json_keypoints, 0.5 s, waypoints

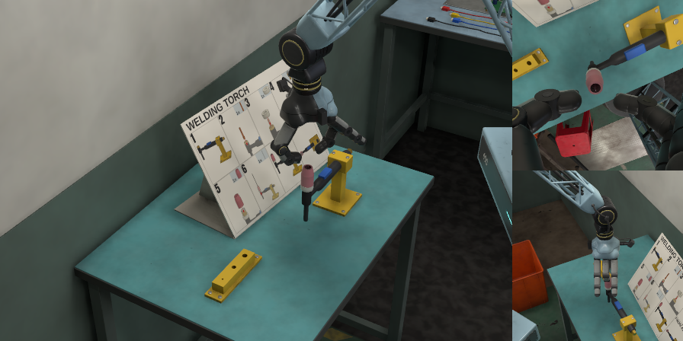R 537 -137 235, -5 -7 -100, -86 -51 8, 37, tips 0 -31 159, 30 115 165, 0 29 160, -30 121 161. Camera 631 1297 1196, 1 -82 -57, -100 -1 0
{"arm": {"points": [543.6, -129.2, 354.3, 561.9, -122.7, 232.5, 512.8, -151.6, 237.0], "thumb": [0.0, -31.3, 159.0], "index": [30.3, 114.7, 165.5], "middle": [0.0, 29.1, 160.2], "ring": [-30.3, 120.6, 160.7]}}

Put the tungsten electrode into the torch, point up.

{"arm": {"points": [543.5, -128.8, 425.0, 570.9, -116.9, 302.3, 503.3, -156.8, 308.6], "thumb": [0.0, -41.6, 165.7], "index": [30.3, 123.1, 158.8], "middle": [0.0, 40.1, 169.2], "ring": [-30.3, 126.0, 155.5]}}
